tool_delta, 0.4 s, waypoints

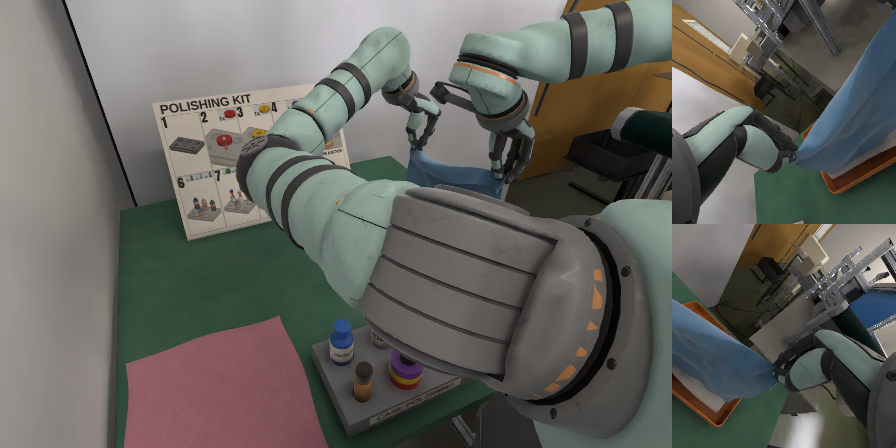R 263 292 545, 0 100 0, 89 0 45, 0, tips 15 38 102, 18 49 105, 3 43 104. L 164 313 709, -1 100 5, -87 2 -50, 0, tips 9 -31 103, 17 -37 104, 3 -45 103. Base. Camera 532, 0 58 82, 100 0 0

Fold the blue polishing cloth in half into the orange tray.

R499518523t500512495i498488496m501496498 L504485529t506484494i499511495m500502499 B500500500
